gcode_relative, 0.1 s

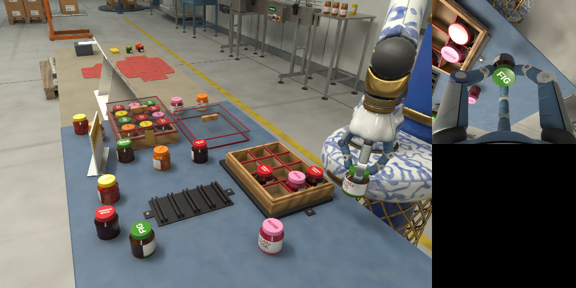R 326 182 145, 0 0 -100, -13 99 0, 37, tips 0 -27 146, 23 14 146, -22 13 146. Base. Camera 882 579 545, -38 -78 -49, -90 43 2

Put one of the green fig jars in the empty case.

G91 G1 X6.8 Y-6.3 Z3.7 A0.1 B0.0 C-8.9 S22.3
